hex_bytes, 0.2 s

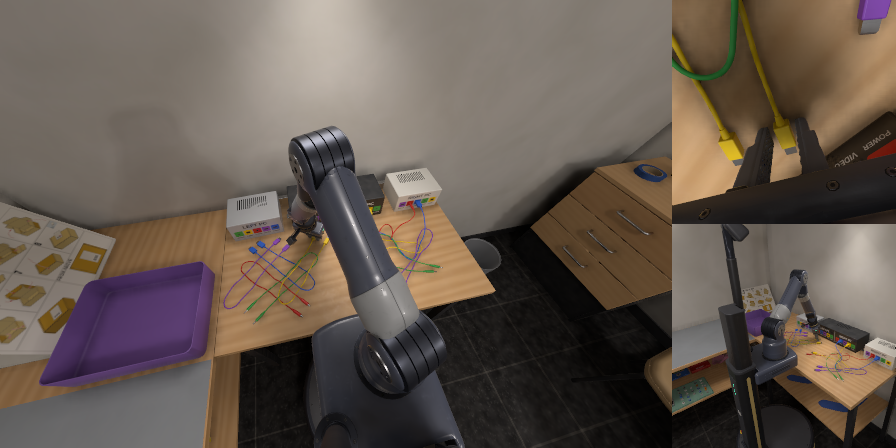R -88 756 512, 9 97 23, -93 0 37, 25. Base. Head -12 53. Camera 770, 0 80 61, 100 0 0

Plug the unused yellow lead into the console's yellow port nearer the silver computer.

8038087FC80A8187FFFEE800800800800800
